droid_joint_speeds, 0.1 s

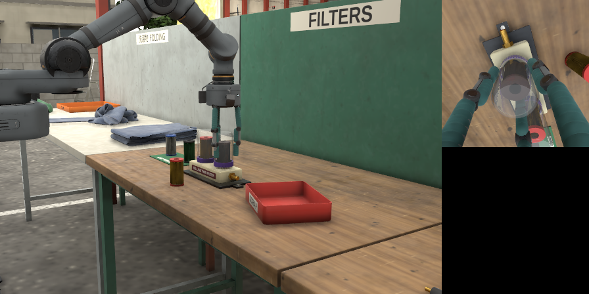R joints 25 -21 50 82 -15 56 -132, 639 -98 94, 0 -1 -100, -92 -40 1, 57. Torso joints 843. Camera -85 -1258 357, 52 84 -18, 85 -53 0

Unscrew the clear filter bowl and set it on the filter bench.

[0.05, -0.05, 0.05, -0.12, -0.01, 0.11, -1.00, 0.64, 0.000]
